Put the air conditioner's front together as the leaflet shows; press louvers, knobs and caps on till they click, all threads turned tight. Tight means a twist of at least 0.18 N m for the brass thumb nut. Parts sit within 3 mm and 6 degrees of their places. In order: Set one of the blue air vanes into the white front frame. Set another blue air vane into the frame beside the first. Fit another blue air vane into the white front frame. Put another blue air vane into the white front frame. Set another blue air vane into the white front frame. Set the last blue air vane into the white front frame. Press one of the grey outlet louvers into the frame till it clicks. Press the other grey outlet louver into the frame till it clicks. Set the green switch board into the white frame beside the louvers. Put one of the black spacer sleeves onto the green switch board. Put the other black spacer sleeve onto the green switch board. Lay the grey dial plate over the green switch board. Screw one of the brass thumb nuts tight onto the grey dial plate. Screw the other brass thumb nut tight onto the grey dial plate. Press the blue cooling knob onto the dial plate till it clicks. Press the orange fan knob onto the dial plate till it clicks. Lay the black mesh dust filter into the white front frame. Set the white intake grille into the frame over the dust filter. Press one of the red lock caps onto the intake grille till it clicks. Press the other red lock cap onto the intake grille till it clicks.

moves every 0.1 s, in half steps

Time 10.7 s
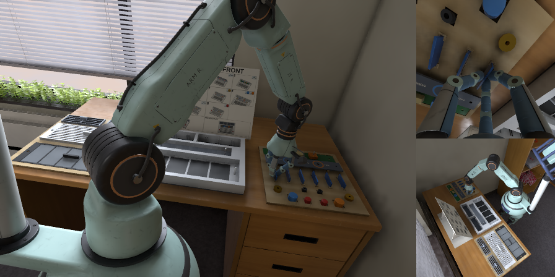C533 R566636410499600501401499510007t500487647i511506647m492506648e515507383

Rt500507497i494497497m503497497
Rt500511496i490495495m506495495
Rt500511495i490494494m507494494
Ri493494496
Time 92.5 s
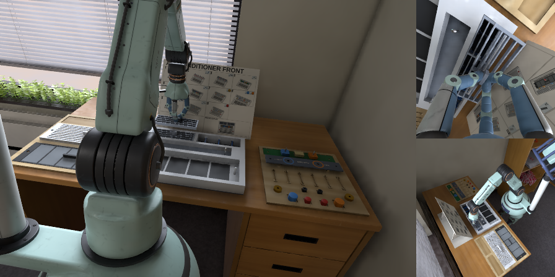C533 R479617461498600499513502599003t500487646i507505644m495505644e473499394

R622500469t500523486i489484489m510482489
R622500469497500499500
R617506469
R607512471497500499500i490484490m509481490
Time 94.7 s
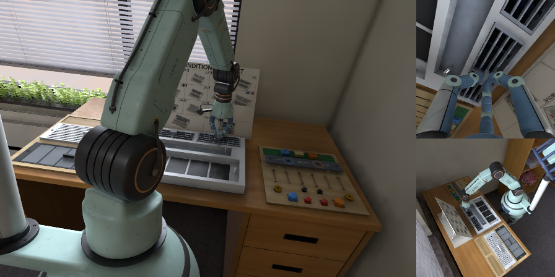C533 R519628450500600495514505599003t500488646i506506644m495506644e490505397

R500510500i482487485m518485484
R500508500
hold
R500500500
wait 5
R500504500
R500508500
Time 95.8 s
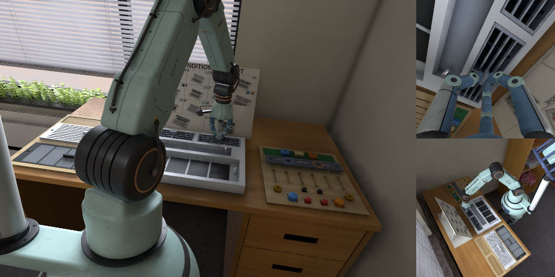C533 R519629450500600495514505599003t500488646i506506644m495506644e490505398

R502514499
R502520499m517484485
R500526500m518486484
R500528500
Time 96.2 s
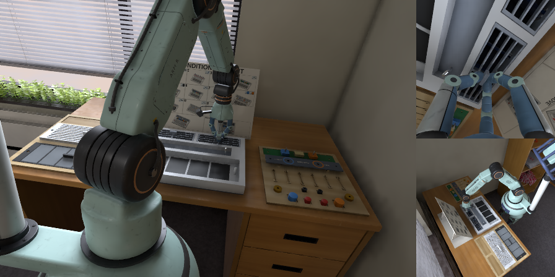C533 R519630450500600495514505599003t500488645i506506643m495506644e490506398

R500532500i482487486
R500534500
hold
R501534502t500519490m518485485
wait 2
R501528502
R501524502
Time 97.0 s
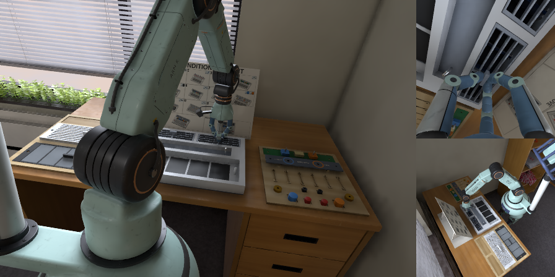C533 R519630450500600495514505599003t500488645i506507643m495507643e490506398

R500516500
R500510500
R500504500
R500500500
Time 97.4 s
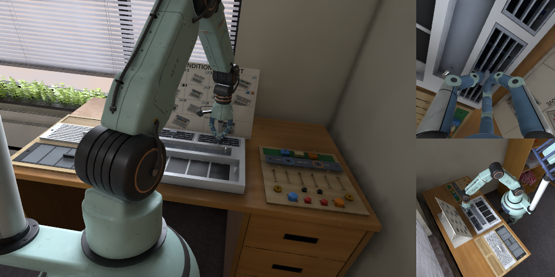C533 R519630450500600495514505599003t500488645i506507643m495507644e490506398

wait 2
R500500500t500510495i491493494m510492493
R500498500t500499500i499500500m501500500
Rt500498500i502501500m498501500
Rt500496500i503502500m497502500
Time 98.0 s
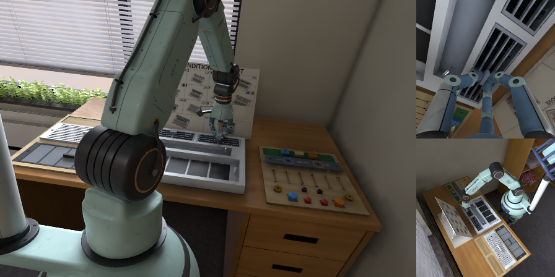C533 R519629450500600495514505599008t500486646i508508644m494508644e490505398

Rm497501499
Ri502501500
R500498500
R500488500
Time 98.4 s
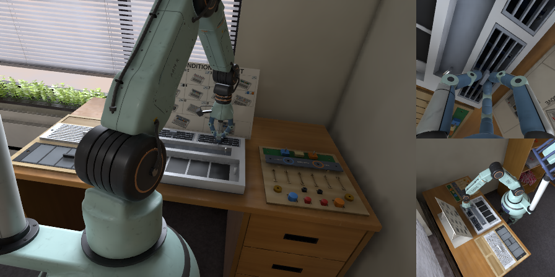C533 R519629450500600495514505599012t500483646i510509644m491509644e490505397

R504474500t500495500i506502501m493503501
R522460498t500487500i514506501m486506502
R547454496i514505502m485506503
R584466495502500499500
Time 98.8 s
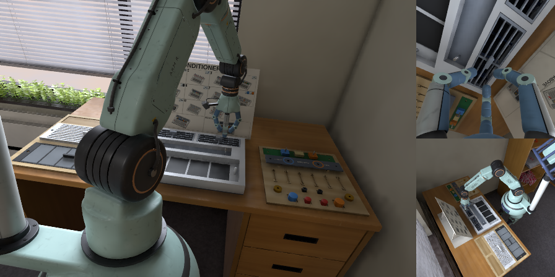C533 R526620449500600496514504599037t500472646i522514646m478514646e490503394

R615484492i506502501m494502501
R630496489503498501500t500499501
R630500489m498500500
R630500489502498499500
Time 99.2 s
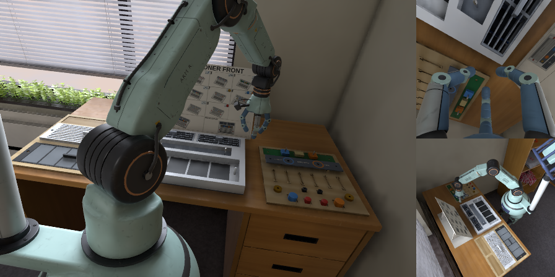C533 R554619447499600497513503599043t500470647i526515646m474515646e503508394

R627500491503498498500
R631500491
R628502490502498499500
R622506492502498499500
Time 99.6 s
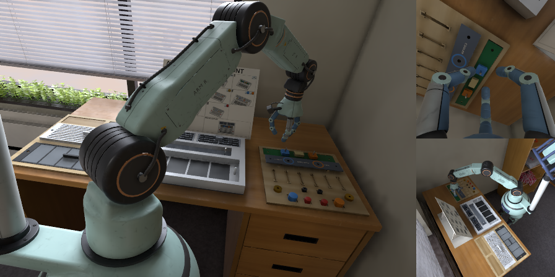C533 R582619445499600499512501599044t500470647i526515646m474515647e519521395

R613510493503498498500
R587524495
R559536496
R531534500
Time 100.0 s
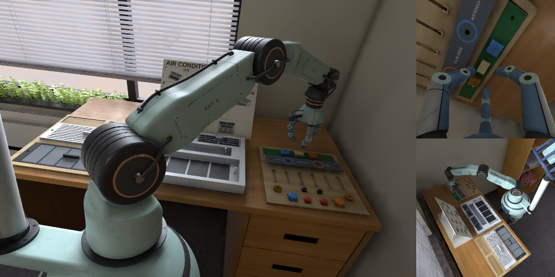C533 R599625444499600500511500599044t500470647i526515646m474515647e531538394

R512524500
R503512501
hold
hold
hold
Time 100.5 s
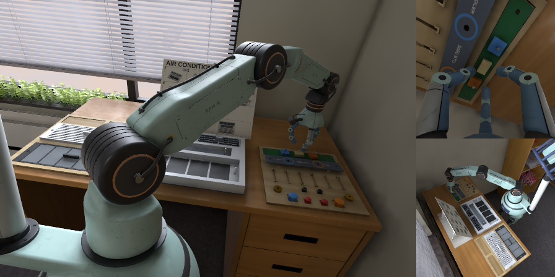C533 R600628444500600500511500599044t500470647i526515646m474515647e532541394

hold
R498510501
R498524501
R500536500500498500500
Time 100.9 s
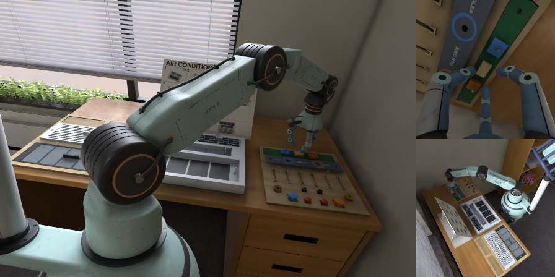C533 R599631445500600500511500599044t500470647i526515646m474515647e532541395

R501542502
R498536501501500502500
R498526501501500502500
hold
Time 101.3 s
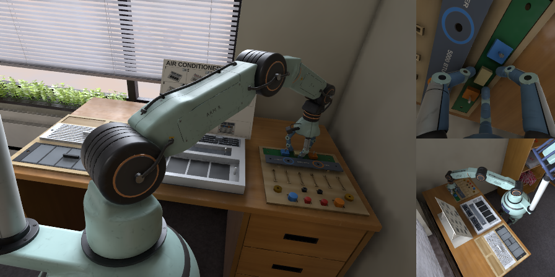C533 R599637445499600501510499599044t500470647i526515646m474515647e533545395

hold
Rt500499500
Rt500505500i496498500m504498500
hold
Rm504498500
Rt500506500i496498500m504497500
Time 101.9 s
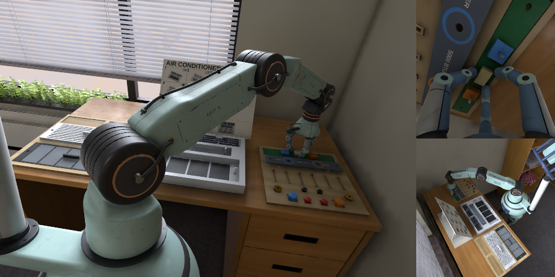C533 R599637445499600500510500599036t500474647i523513646m477513647e534546395

Rt500506500i497498500m504497500
Rt500506500i497498500m504497500
R500504500t500500499i496497501m500500499
Rt500505498i496497499m505497498
Rt500513494i486492493m515491492
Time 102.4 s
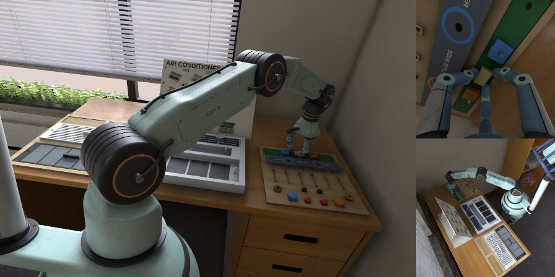C533 R599637445499600501510499599030t500477647i519511647m480512646e534546395

Rt500521490i478487486m524486486
Rt500523488i476485484m523484485
Rt500523489i485485489m515485490
Rt500522489i493485493m507485493
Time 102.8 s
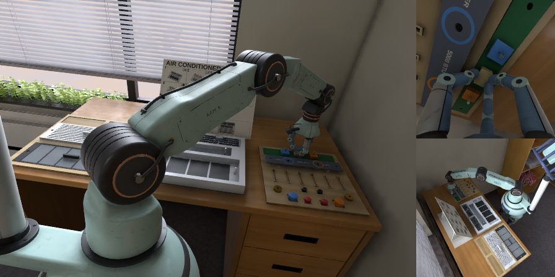C533 R599638445499600501510499599015t500479646i507511641m494511641e534546395

Ri495484494m505484494
Rm505483494
R500496500
R500486500t500523488i496483493m504482493
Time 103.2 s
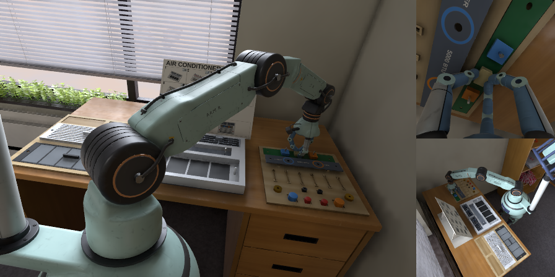C533 R599637445499600501510499599014t500478646i507510642m493510642e533546395

R500462500
R494436499t500523489i488487490m512487489
R477420498
R453410496
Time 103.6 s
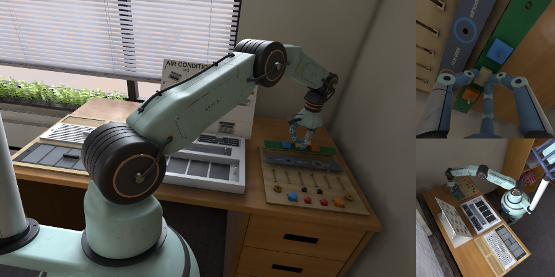C533 R597625445499600501510499599014t500478646i507510642m494510642e531537394

R423426494497500499500
R396460492
R381488494497500502500
R375498493497502502500
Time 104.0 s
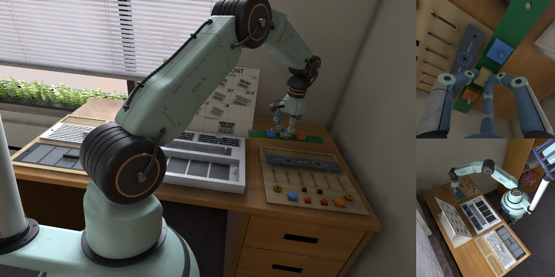C533 R576615443500600500510500599014t500478646i507510642m494510642e516516392

R377500492
R374500491497500502500
R376500490497500502500
R377500492
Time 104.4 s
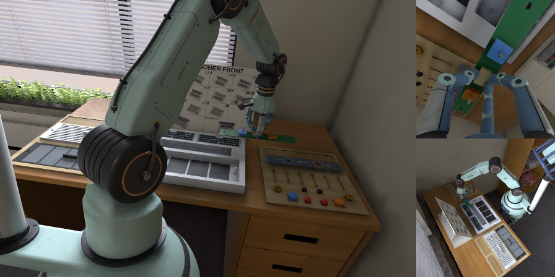C533 R549615441500600498511502599014t500478646i507510642m494510642e500503389

R377500492498500501500m511486491
R377500492497502502500
R377500492
R377500492497500502500
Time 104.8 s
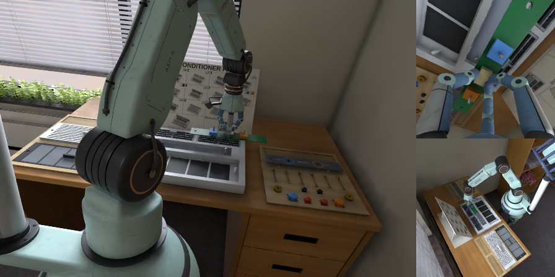C533 R522615439500600496512504599014t500478646i507510642m494510642e487495386

R383502493
R390508493497502502500
R409520493
R439532496
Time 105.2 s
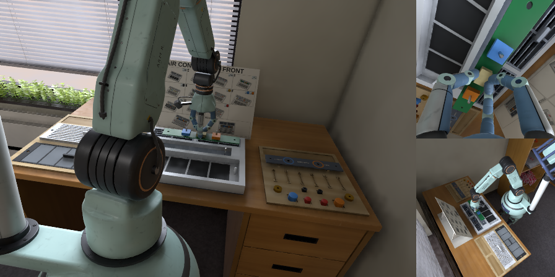C533 R499617437500600494513506599014t500478646i507510642m494510642e478492383

R464536499
R484528501
R496516500
hold
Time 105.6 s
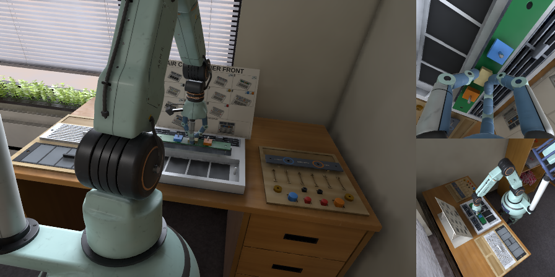C533 R494623437499600494513506599014t500478646i507510642m494510642e478494387

Ri489486490m510485490
R500500500
hold
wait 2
R502500499502500499500
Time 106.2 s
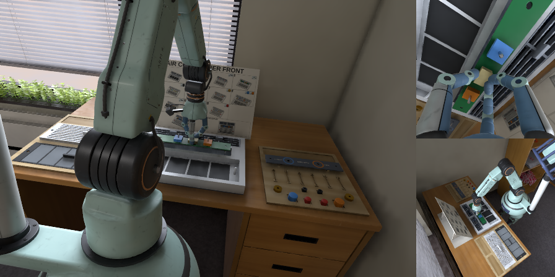C533 R494624437499600494513506599014t500478646i507510642m494510642e478494387

R502502499503500498500
R501504497503500498500
R499508498
R500510500
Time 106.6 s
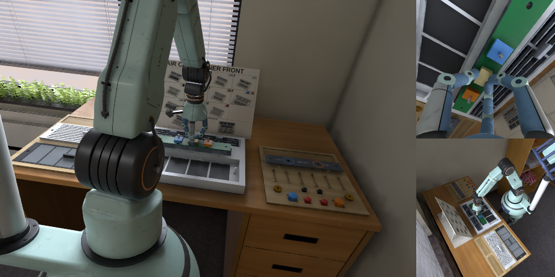C533 R494625436500600496513504599014t500478646i507510642m494510642e478494387

R500510500
R500508500
R500510500
R500510500
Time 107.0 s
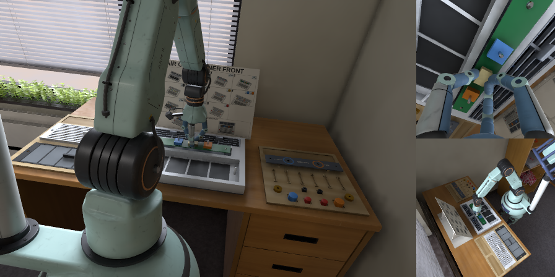C533 R494627437500600496513504599014t500478646i507510642m494510642e478495388

R500510500
R500510500
R500510500
R500508500
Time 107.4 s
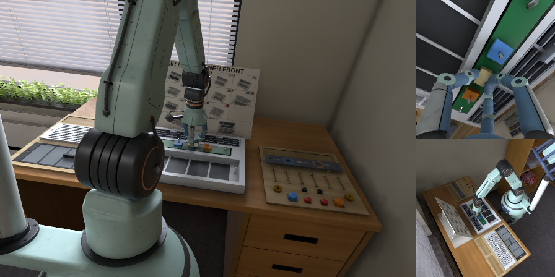C533 R494629437500600496513504599014t500478646i507510642m494510642e478496390

R500508500
R500506500i489485490m509484491
hold
hold
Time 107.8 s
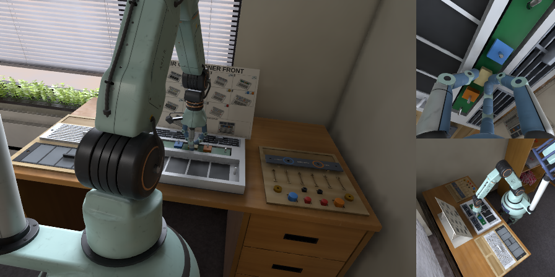C533 R494631437500600496513504599014t500478646i506510642m494510642e479497391

Ri489487490m512487490
hold
Rt500512495i494493495m506493495
R500498500t500499500i500499500m500499500
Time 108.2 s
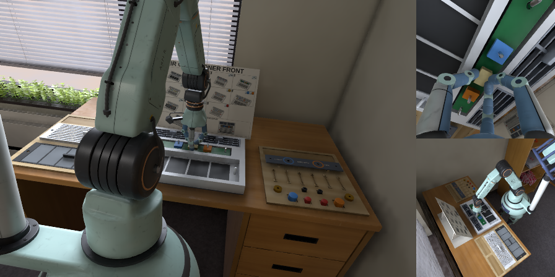C533 R494631437500600496513504599014t500478646i507510642m494510642e479497391

Rt500498500i502501500m498501500
Rt500496500i503502500m497502500
Rm497501500
Rt500499500i506502502m493502502
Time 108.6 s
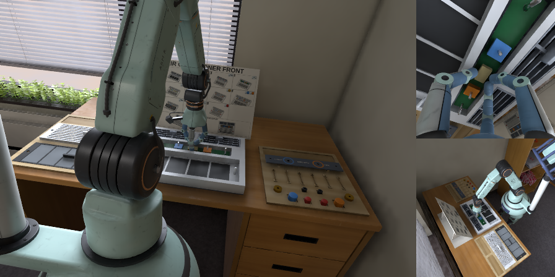C533 R494630437500600496513504599021t500474647i509512642m491512642e479497390

Rt500501500i506501502m493501502
R500494500
R500482500i504500501m496500501
R508466495t500502499i504498502m496498502
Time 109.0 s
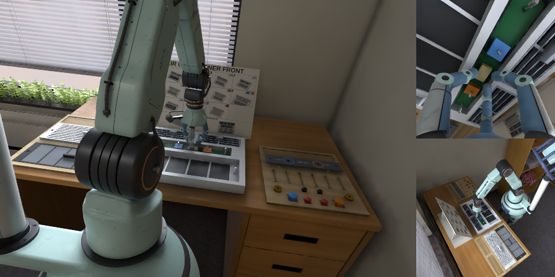C533 R494629437500600496513504599026t500475647i515513644m485513644e478496389

R523448488500502500500t500509497i495493498m505493498
R551452475500508500500t500503499i501498501m499498501
R584472461502514499500t500510497i491494496m509494496
R607492452502518499500t500500501i500500501m500500501
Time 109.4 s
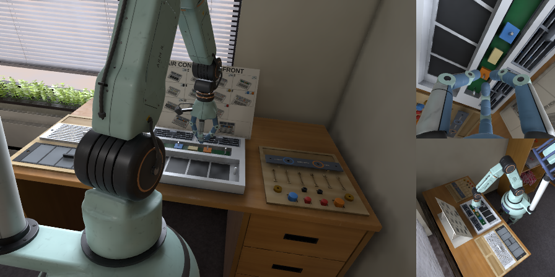C533 R505620431500600497519503598018t500482645i514508644m486508644e480491381

R615498447502518499500t500507498i491495496m509495496
R617500446500518500500t500495503i507504504m493504504
R617500446500518500500t500495502
R615502447501518497500
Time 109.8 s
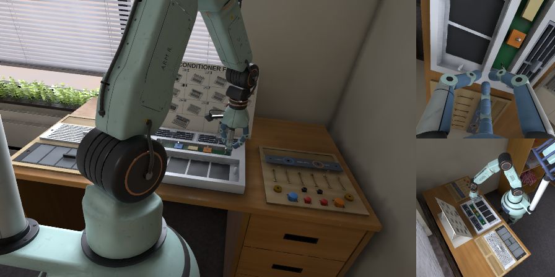C533 R530619420499600498532502595019t500481646i515509645m485509645e490492379

R617502446501518497500i504502501
R614500445501518497500
R617500446501518497500
R617502446502518499500
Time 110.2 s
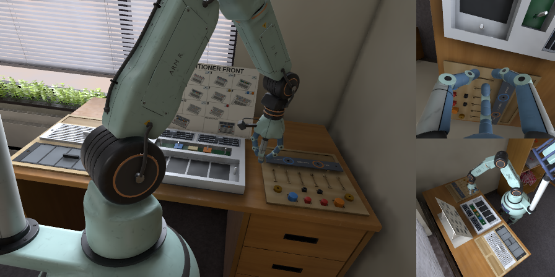C533 R556619408499600499545501590026t500479646i518511647m482511647e502496377

R615502447500518500500
R612506449499518498500
R602516452501518497500
R580530462501514497500
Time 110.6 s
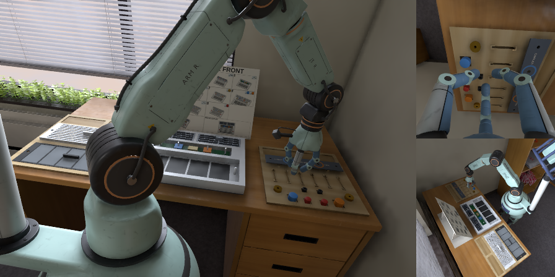C533 R580621397499600500556500583026t500479646i518511647m482511647e517503374

R553544476
R530546488
R511532498
R502518499
